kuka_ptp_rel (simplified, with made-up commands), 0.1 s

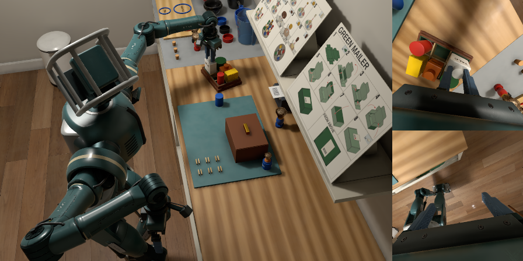R joints 35 113 -11 130 -59 97 -148, 259 -372 1119, 0 0 -100, 0 -100 0, 110. L joints 89 83 -90 63 -89 88 23, 379 658 957, 0 0 -100, -68 73 0, 25. Torso joints 400. Base. Camera 430 -1031 2242, -6 68 -73, 100 4 -4

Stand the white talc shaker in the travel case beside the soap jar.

L: PTP_REL {A1 -0.37, A2 -0.05, A3 -0.12, A4 -0.05, A5 0.18, A6 -0.45, A7 0.00}
L: GRIP(0.0)
